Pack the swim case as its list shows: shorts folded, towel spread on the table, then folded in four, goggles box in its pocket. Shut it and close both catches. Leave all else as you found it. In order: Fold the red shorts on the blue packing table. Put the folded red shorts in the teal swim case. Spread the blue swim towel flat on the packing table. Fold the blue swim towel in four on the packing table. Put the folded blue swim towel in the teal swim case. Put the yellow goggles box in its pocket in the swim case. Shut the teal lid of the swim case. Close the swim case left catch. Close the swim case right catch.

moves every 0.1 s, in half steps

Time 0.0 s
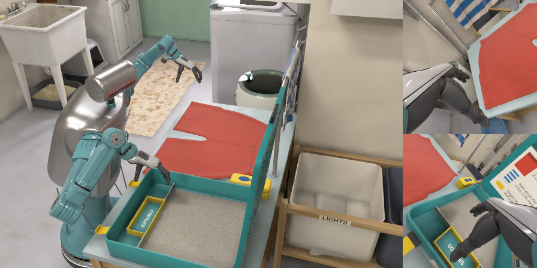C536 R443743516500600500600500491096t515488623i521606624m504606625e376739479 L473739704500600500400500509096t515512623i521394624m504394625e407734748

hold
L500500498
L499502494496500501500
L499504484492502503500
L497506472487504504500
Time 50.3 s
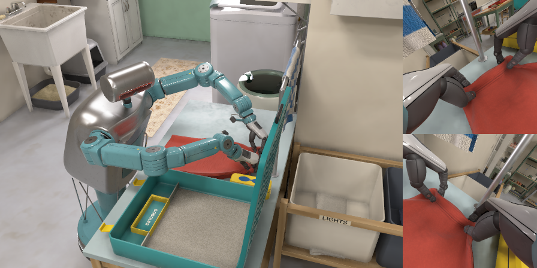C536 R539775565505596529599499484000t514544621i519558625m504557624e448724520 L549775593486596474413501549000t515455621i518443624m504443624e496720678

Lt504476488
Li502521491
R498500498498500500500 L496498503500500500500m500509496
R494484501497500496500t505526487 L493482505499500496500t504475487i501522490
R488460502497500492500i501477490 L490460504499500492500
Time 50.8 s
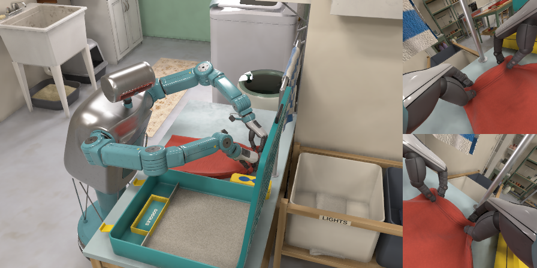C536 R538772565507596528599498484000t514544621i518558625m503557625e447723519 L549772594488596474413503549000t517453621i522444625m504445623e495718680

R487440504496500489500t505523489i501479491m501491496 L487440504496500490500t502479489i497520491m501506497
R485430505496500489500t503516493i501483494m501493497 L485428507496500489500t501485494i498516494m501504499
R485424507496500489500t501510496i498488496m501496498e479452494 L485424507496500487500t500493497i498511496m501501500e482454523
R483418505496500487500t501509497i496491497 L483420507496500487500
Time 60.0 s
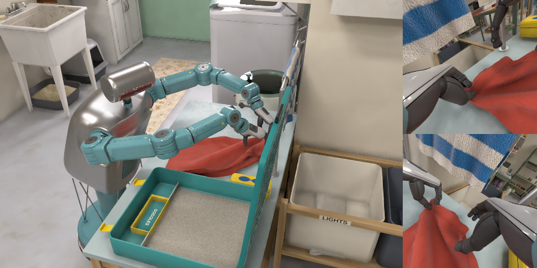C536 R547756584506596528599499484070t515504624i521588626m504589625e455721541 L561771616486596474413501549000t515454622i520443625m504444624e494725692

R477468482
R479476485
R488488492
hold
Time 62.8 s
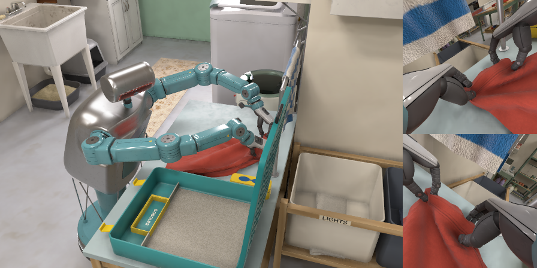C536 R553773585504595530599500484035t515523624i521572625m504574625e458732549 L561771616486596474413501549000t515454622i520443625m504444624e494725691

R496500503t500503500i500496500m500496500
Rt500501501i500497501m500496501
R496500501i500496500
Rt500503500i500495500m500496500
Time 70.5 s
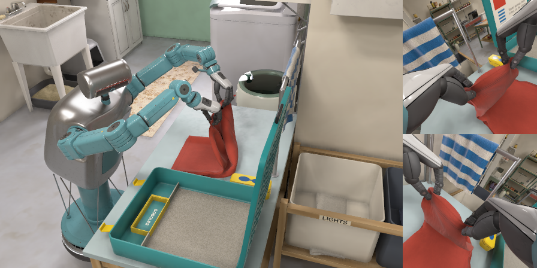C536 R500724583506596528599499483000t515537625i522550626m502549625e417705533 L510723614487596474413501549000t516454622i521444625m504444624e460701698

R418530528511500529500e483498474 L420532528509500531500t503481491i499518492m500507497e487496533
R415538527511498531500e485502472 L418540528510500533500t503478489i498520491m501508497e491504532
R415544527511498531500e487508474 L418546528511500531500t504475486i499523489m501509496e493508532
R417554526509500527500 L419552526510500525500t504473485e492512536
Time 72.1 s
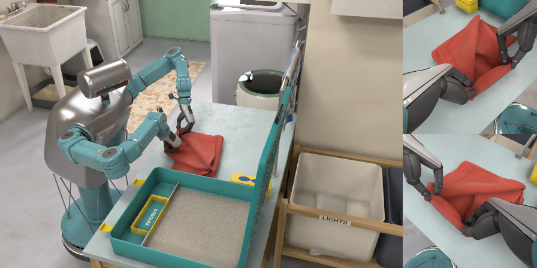C536 R450769599463582544588546488000t514538625i522550626m502548625e412722516 L461768630444582489423454545000t516453622i522444626m504445624e457714719

R500500500
hold
R498502500 L500500500
R494506501500500498500 L496508501500500498500
R490512502499500496500 L490514502499502494500
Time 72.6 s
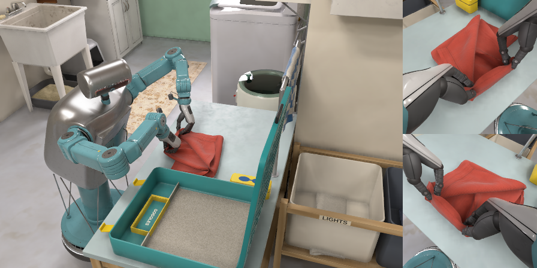C536 R450770599464583543588545487000t514538625i522550626m502548625e412722516 L461769630445583489423455545000t516453622i523444626m504445625e457715720

R488514500497500494500 L489518504499502492500
R488514500497498494500t505537481m503489494 L490516504497500494500i498512495
R494508499499500496500t504524489i498487494m502498497 L492510503t500501499i498504497m500497499
Rt502500497i499507499m501513500 L496506503500500498500t499516502i498492499m500488500
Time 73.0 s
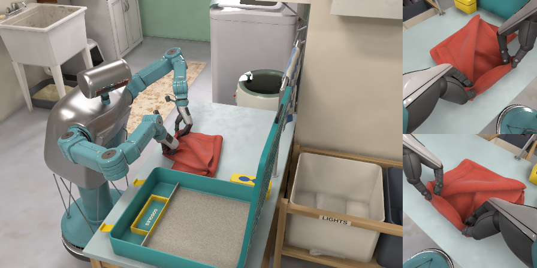C536 R448772599467584542590542487000t514538625i522551626m502550625e411722515 L459772631448584488422458546000t516454622i522443626m504444624e456716721

R498500498500500500500t501484500i500520501m501520501 L500502500t499525503i499485500m500485501
Rt501481500i499523499m501518500 Lt500525502i499484500m500484501
R500500500t500481501i499520499m501516500 Lt500515501i500485500m500486501
Rt500492500i499508499m501510500 Lt500506500m500487502
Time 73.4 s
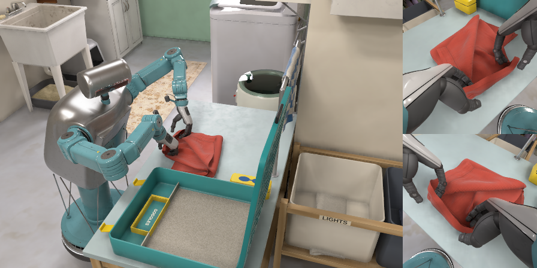C536 R448772599467584542590542487036t515520624i521573625m504569624e411722515 L459772631449585488421459546035t515479624i521427625m504431623e456716721

Rt500499500i500501500m501509501 Li500494500m500489502
Li500497500m500490502
Rm500507501 Li500499500m500490502
Li500500501m500490503
Rm500506502 Li500501501
Li500502501
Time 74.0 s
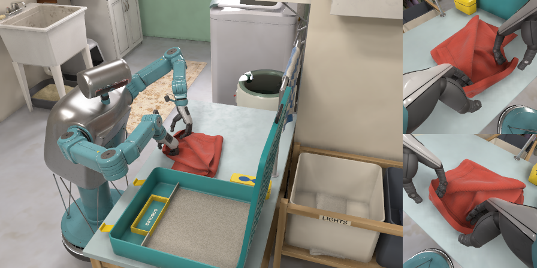C536 R448772599467584542590542487037t515521624i521573625m505572624e411722515 L459771631449585488421459546038t515479624i521424626m505428624e456716721

Li500503500
Rm499505502 Li500503500
Lm499490503
hold
Rm499506502
Lm499490503
hold
Lm499490503
Rm500505502 Lm499490503
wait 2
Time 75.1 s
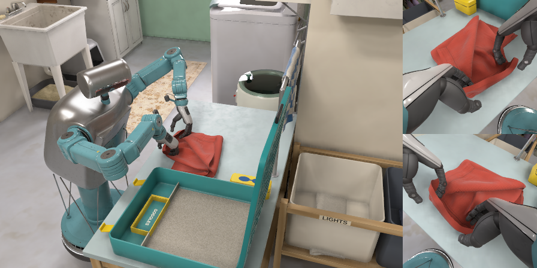C536 R448772599467585542590542487037t515521624i521573625m504572625e411722515 L459771631449585488421459546037t515479624i521427626m504428625e456716721

R496484501497500496500t500496500i500504500m499510502 L496492503500500500500t500503500i500497500m499486503
R492462499496500490500m499511502 L493474505499500496500t500509500i500492500m499479502e487482508
R490448502496498487500 L491460508497500492500t500514500i500486500m499473499
R496444501493496485500m500498499 L492454512496500489500t500514500i500486499m500477496
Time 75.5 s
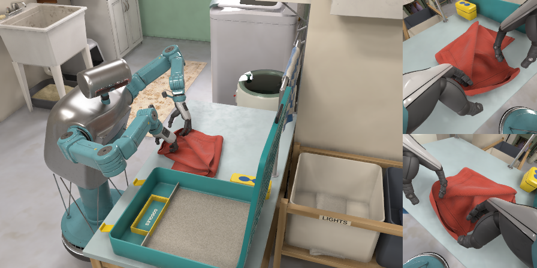C536 R446764599473588539593534487047t515518624i521576625m503583627e409718515 L458765632453587486419463547063t515489624i521417626m503405627e454713723

R511446506491488485500m501495498 L502452522496500489500m501494498
R526450510489482486500e505468519 L511454531494500487500m501507499
R544454511487478484500e513470528 L522456543493500485500i500499500m501512500e471526544
R559458514487478482500m500499500e520476535 L530458554495500483500m500508500e468534548
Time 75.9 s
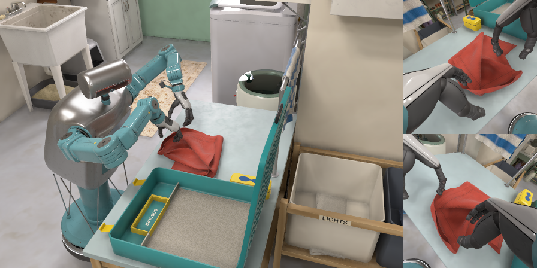C536 R454754600479594528597523497045t515517624i521577625m504577625e410711519 L461756639462591483416474548071t515496624i521411625m504408625e448715731

R568468517487478482500 L533464559495500485500e467540546
R570482518487478482500 L533472561496500487500
R574494520489478484500 L535478561496500489500m500501500
R575500522491482485500 L535478559499500492500
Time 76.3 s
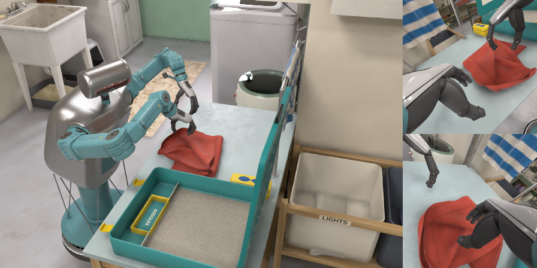C536 R469750604487598517599511512045t515517624i521577625m504577625e416710527 L469750652471593479414484548070t515496624i521411625m504410625e441723740

R577502521492484487500 L534482555499500494500
R577504523492484487500 L532486553499500494500
R575508526494486487500 L529490552499500494500
R571510524494488489500 L526492546497500494500
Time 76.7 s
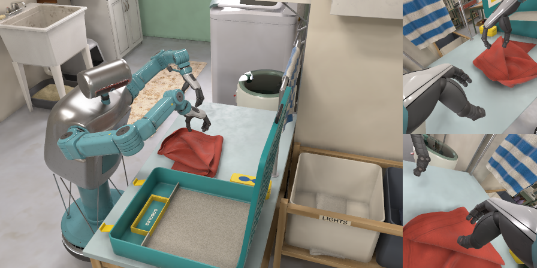C536 R485751609494599511597504522045t515517624i521577625m504577625e423713537 L475747663475594478413488548070t515496624i521411625m504411625e435728744

R564510519496490490500e522510543 L523496541
R554508517497492492500 L520500533500500498500
R530504511 L511500518
R509502505500498498500
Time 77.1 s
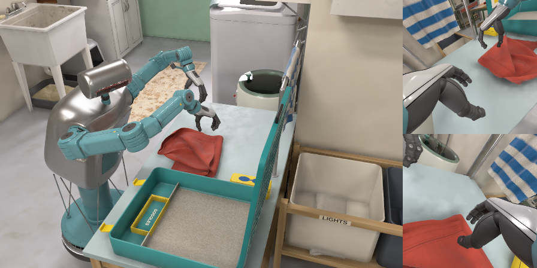C536 R495753612497600508596501527045t515517624i521577625m504577625e426715545 L479747669476595477413490549070t515496624i521411625m504411625e432730746

L500500500
hold
hold
R507504503498506498500t500502500i500499500m500499500
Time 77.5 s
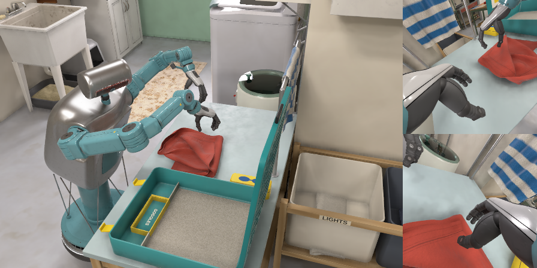C536 R495753612497600508596500526045t515517624i521577625m504577625e426715545 L479747669476595478413490548070t515496624i521411625m504411625e432730746

R515508507496512499500t500509499i500495500m500497500
R520516511492516501500t500502500i500499500m500499500
R522524510492518501500t500510498i500494499m500496499
R522532510492520501500t500497500i500501500m500499500
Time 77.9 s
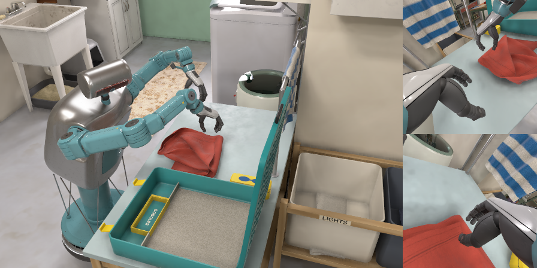C536 R499757614497600503599502515034t515524624i521572625m504574625e428715551 L479747669476595478413490548070t515496624i521411625m504411625e432730746

R522540508492520501500
R517546507494516499500
R513550504496508499500e513536516
R508548501498504500500
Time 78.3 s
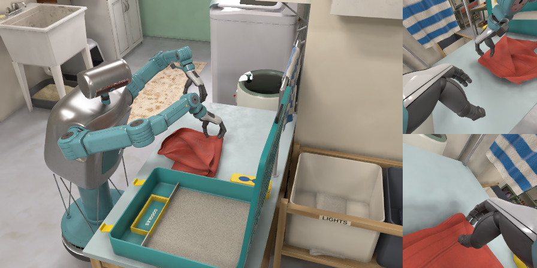C536 R502766615497600500600503505040t515520624i521574625m504574625e431719558 L479747669477595478413490548070t515496624i521411625m504411625e432730746

R506544501
R504526501
Rt500502500i500498500m500498500
R498502500t500505500i500497500
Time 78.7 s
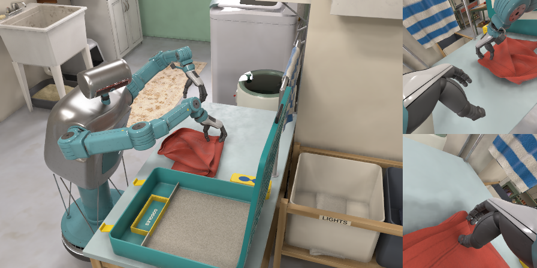C536 R503771615497600500600503505038t515520624i521574625m504573625e431723558 L479747669476595478413490548070t515496624i521411625m504411625e432730746

R496502501t501515498i499491499m500495499
R496502499t502527493i499483496m500491497
R496500499t503533488i499478493m500487496
R496500499t503526489i500481494m500488497
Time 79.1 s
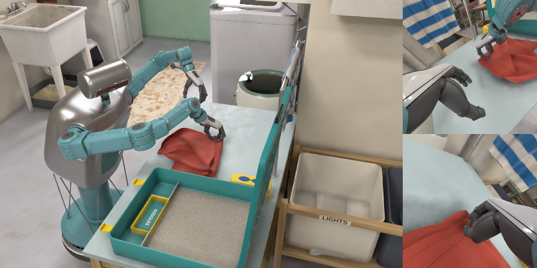C536 R502771615497600500600503505001t517545618i520558622m504563622e431723558 L479747669476595478413490548070t515496624i521411625m504411625e432730746

R496500501t502515493i500488496m500491498
R496500501t501512496i500489497
R496500499t501513495i499487496m500496500
R496500499m500496500
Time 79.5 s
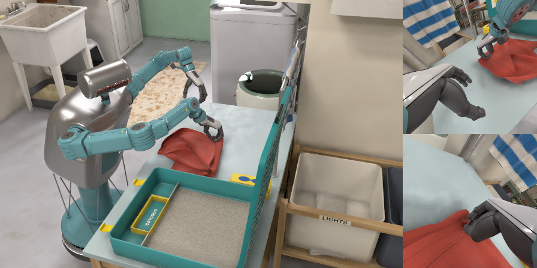C536 R501771615497600500600503505000t517545619i521559623m504557622e431723557 L479747669476595478413490548070t515496624i521411625m504411625e432730746

Rt501514494i499485495m500495500
R496500501m500495499
R496500501t502517492i499483493m501494498
R496500499t502520490i499481492m501493497
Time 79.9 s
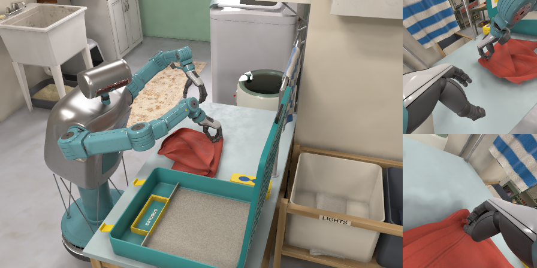C536 R500771615497600500600503505000t517545620i521558624m504555623e431723556 L479747669476595478413490548070t515496624i521411625m504411625e432730746

R496500499t502521490
R496500501t502522489i498480491m500493497
R496500501m500492497
Rt501523488
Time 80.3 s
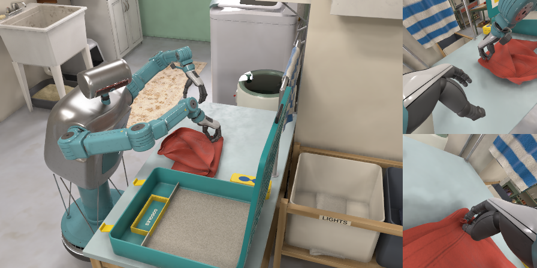C536 R500771615497600500600503505000t520545621i528556624m505551622e431723556 L479747669476595478413490548070t515496624i521411625m504411625e432730746

Ri493481492m500494498
Rt500523488i492481492m500496499
Rm500496499
Rm500495498
Rt504519490i491484493
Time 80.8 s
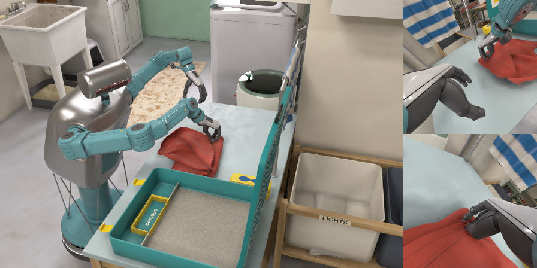C536 R500771615497600500600503505000t515551619i529552623m504550622e431723555 L479747669476595478413490548070t515496624i521411625m504411625e432730746

hold
Rt505519489i492483492m501494498
Rt506520489i496478490
Ri497478489
R496492499
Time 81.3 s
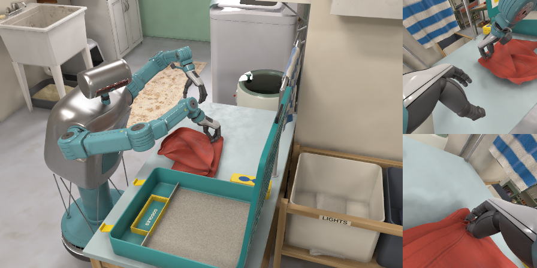C536 R500771615497600500600503505000t513552620i523555625m504550623e431723556 L479747669476595478413490548070t515496624i521411625m504411625e432730746

R489482498i496478489m501492496
R485470496t506520488
R481464495
R479462496
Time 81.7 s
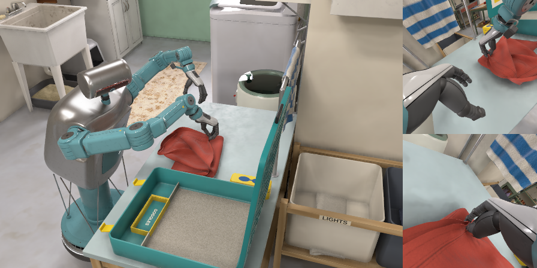C536 R497765614497600500600503505000t513552620i523555625m503550623e430720553 L479747669476595478413490548070t515496624i521411625m504411625e432730746

R479460496e490474488
R481462495e490474490
R483470497500498502500e490476492
R489482498e495488495
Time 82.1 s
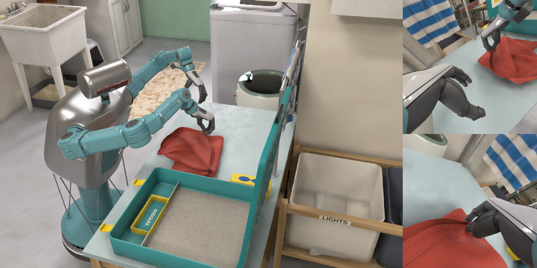C536 R493758613497600500600503505000t513552620i523555625m503550623e428714551 L479747669476595478413490548070t515496624i521411625m504411625e432730746

hold
hold
hold
hold
hold
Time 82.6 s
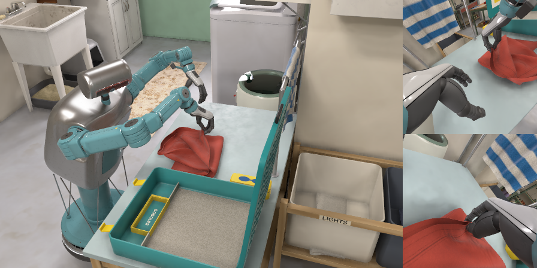C536 R492757613496600500600504505000t513552620i523555625m503550623e428714551 L479747669476595478413490548070t515496624i521411625m504411625e432730746

R487492498501494496500
R475484496501488494500
R464478492503484493500
R460478493503482491500
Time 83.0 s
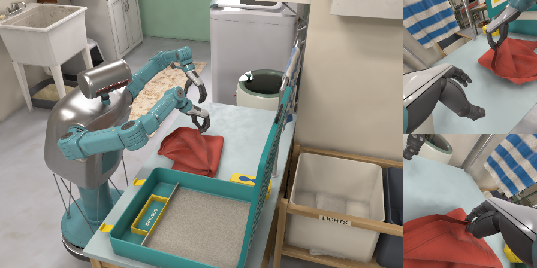C536 R487754612501600501599499514000t513552620i523555625m503550623e426713545 L479747669476595478413490548070t515496624i521411625m504411625e432730746

R454480490503478491500
R449482488502476489500
R445486485502474489500
R443490486502472489500e469502440
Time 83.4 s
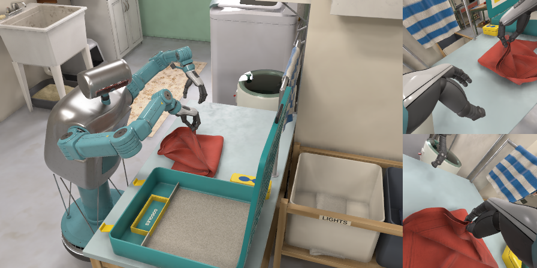C536 R476750609509600503594491532000t513552620i523554625m503550623e421713534 L479747669476595478413490548070t515496624i521411625m504411625e432731746

R440494484504470489500e465504439
R440498482506470489500e463512437
R440508480507470491500e464530435
R440516480507470491500e463536439
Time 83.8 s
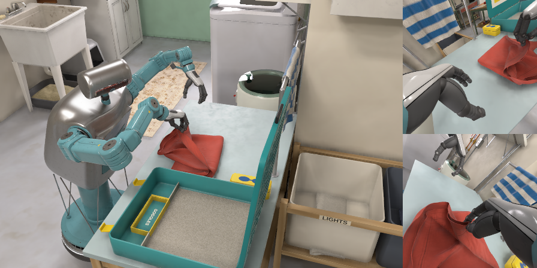C536 R463751606516598510584481551000t513552620i523554625m503550623e414715520 L479747669476595478413490548070t515496624i521411625m504411625e432730746

R441526478508472490500e457540438
R441532478509472492500
R446540479507472493500
R450542480507474493500
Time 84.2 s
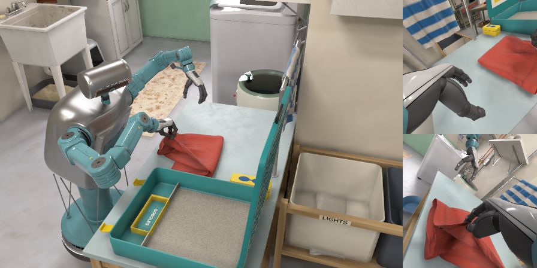C536 R452758601520596519571472565000t513552620i523554625m503550623e404725508 L479747669476595478413490548070t515496624i521411625m504411625e432730746

R452542482507476493500
R456542481507478495500
R465540484505482495500
R471534487504486497500
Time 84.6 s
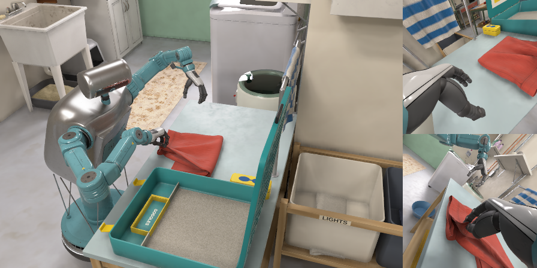C536 R443766598521594526559466573000t513552620i523553625m503550623e394734500 L479747669476595478413490548070t515496624i521411625m504411625e432730746

R483520493
R493508497500496500500
hold
hold
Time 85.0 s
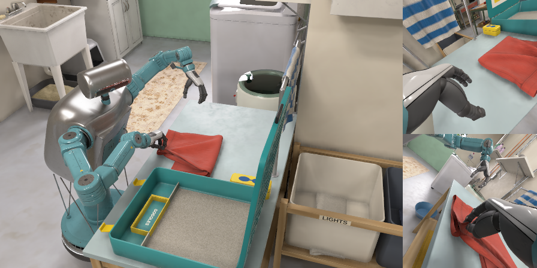C536 R442768597521594527557466575000t513552620i523553625m503550623e391736498 L479747669476595478413490548070t515496624i521411625m504411625e432730746

hold
R498502500
R496506499
R494510499
R494508499
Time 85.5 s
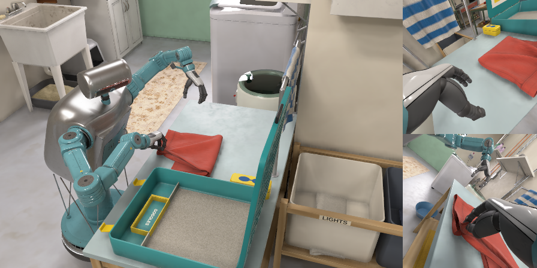C536 R441769597521594527557466575000t513552620i523553625m503550623e391737498 L479747669476595478413490548070t515496624i521411625m504411625e432730746

Rt505510495i497488494m501498499
R500502498t503489503i498503499m500509502
Rt502474505i498514501m500515502
Rt503470505i498516501m500515502
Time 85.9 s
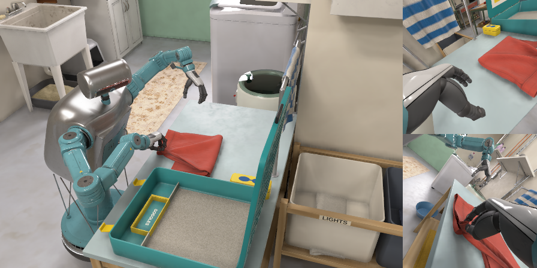C536 R441770597521594527557466575005t514541622i522562625m503559624e390737498 L479747669476595478413490548070t515496624i521411625m504411625e432730746

Rt503468505i497513500m500512502
Rt501488501i499506500m501508501
Rt500498500i500501500m501504501
Rt499503500
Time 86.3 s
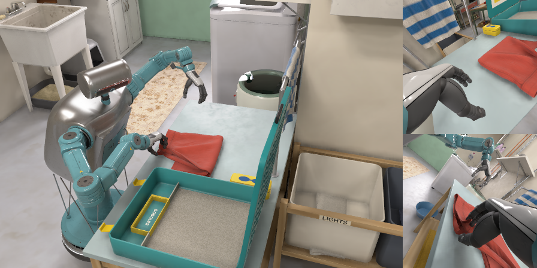C536 R441770597521594527557466575032t515523624i521570626m504569625e390737498 L479747669476595478413490548070t515496624i521411625m504411625e432730746

hold
Ri500499500m500501500
Rt500501500
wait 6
Rm501501500
hold
hold
Rm500501500
Ri500499500
hold
hold
R497478496498504500500t500495500i500505500m500507501 L500500490500502498500
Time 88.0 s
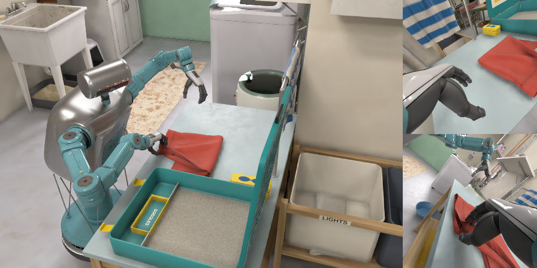C536 R441769597520594527557466575031t515524625i521570626m505570625e390737498 L479747669477595478413490549070t515496624i521411625m504411625e432730746

R495458493496508503500t500489500i500513499m500514500 L498500478501502496500
R497450492495512505500t500484500i500520499m499521499 L497500470501502494500
R499456492495514507500t500484500i500522498m499523498e503454508 L498502468501504494500
R503464495497518509500i500518498m500519498 L500502464501504494500
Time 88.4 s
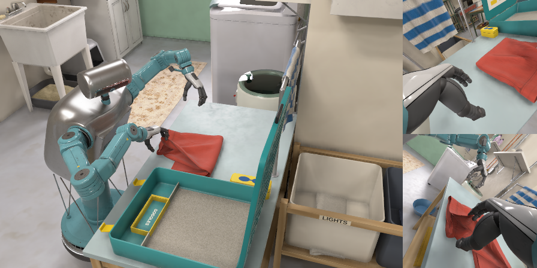C536 R440760595519596522565471570069t515508625i521592624m504593624e391730499 L479747663480596479414493551070t515496624i521411625m504411625e435728745

R510474498498524511500i500511498 L497504460501504492500
R520478499500526510500i500499501 L496506456501504492500
R526480498500528510500i500493502m500500501 L498506454501504492500e519478482
R532482497500528512500i500491502m500497501 L498506452500506490500
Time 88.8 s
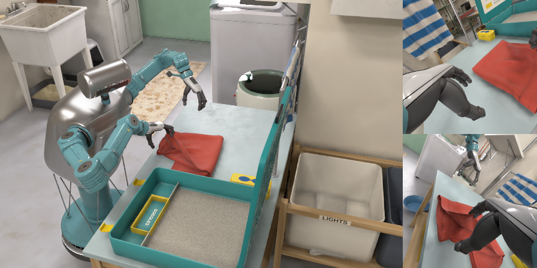C536 R444755594515597518580477556078t515504625i521594625m504600624e395723502 L478748653485597480415498553070t515496624i521411625m504411625e439725741

R536484496500530512500i500492501m500493501 L495508450500506490500
R538490495498530513500i500496500m500492501 L497510450501504492500
R538494495498530513500i500499500m500493501 L497510450501504492500
R536498498502530512500m500495501 L498510452501504492500
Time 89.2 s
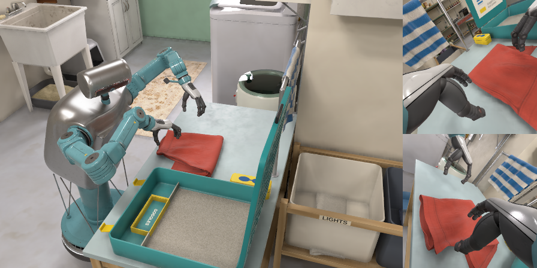C536 R452753593509598515592486537071t515504625i521588625m504591625e401719507 L478750643491598482417503556070t515496624i521411625m504411625e445721736

R534500496504530510500 L498510452501504494500
R532504495505530507500m500499500 L498512452
R532504495505530505500 L498514456e523480468
R530508497505528505500e518490519 L499514460
